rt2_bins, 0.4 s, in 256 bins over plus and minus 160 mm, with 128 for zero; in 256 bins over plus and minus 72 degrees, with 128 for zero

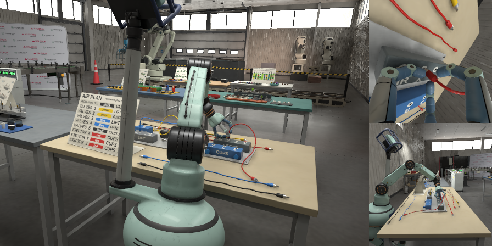R 572 10 75, 17 -65 -74, -7 -76 65, 24, tips 0 -19 132, 18 11 133, -18 10 133. Base. Camera -809 -337 510, 88 40 -25, 42 -91 3

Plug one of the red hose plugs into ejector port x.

0 127 128 128 156 136 129 207 128 127 129 128 128 128 128 128 128 128 128 128
